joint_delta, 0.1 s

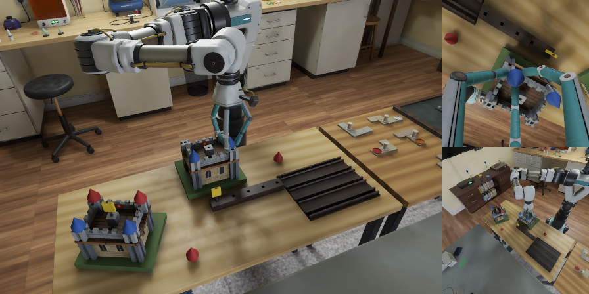R joints 110 67 -97 108 -83 94 -38, 459 -289 167, 1 0 -100, -18 -98 0, 27, tips 0 -20 199, 17 10 199, -17 10 199. Torso joints 277. Base. Camera 1082 -665 720, -69 38 -61, 51 86 -4

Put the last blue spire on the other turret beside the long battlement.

R494492501522504494525485t500509497i487493495m513493495 B500500500
